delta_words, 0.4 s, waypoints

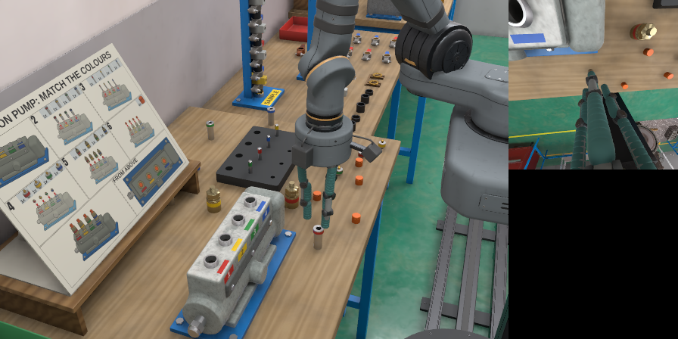R 106 667 837, 0 100 0, -32 0 95, 33. Base. Camera 1512, -2 56 83, 100 3 0

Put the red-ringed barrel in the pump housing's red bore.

R left 2 down 29 near 2 B500500500
